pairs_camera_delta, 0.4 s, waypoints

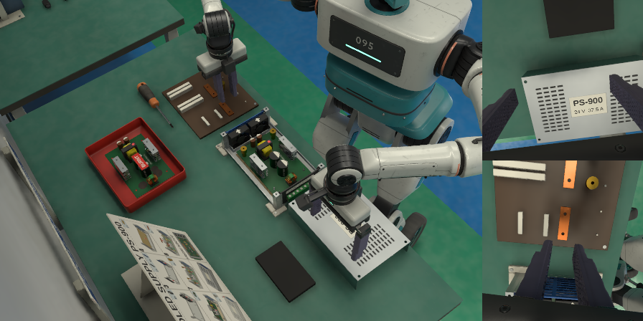R -39 -190 1579, 8 58 81, 85 -46 24, 29. L 209 157 1219, 8 57 81, -57 -65 51, 128. Base. Camera 1267, -8 -58 -81

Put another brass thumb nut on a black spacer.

R: position x=-12 y=-37 z=+35 rotation rx=-3.6 ry=-28.2 rz=-39.8 | L: position x=+0 y=+0 z=+0 rotation rx=-0.1 ry=+0.0 rz=+0.0
